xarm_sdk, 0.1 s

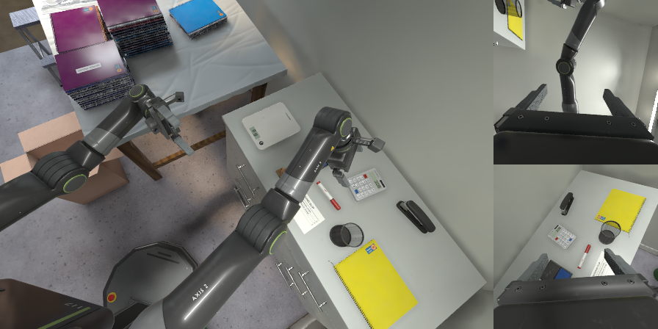R 656 -632 284, -5 -63 -77, -98 17 -8, 110. L 568 -155 345, -51 -83 23, 15 17 97, 110. Camera 350 -348 887, 34 2 -94, 27 -96 7
right.set_servo_cartesian([655.8, -631.5, 283.8, -173.8, -39.0, -104.0])
right.set_gripper_position(850)
left.set_servo_cartesian([568.5, -155.5, 344.5, 76.9, 2.3, -31.9])
left.set_gripper_position(850)

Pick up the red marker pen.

right.set_servo_cartesian([655.3, -631.8, 261.4, -173.7, -39.1, -104.0])
left.set_servo_cartesian([568.3, -155.8, 322.2, 76.9, 2.3, -32.0])
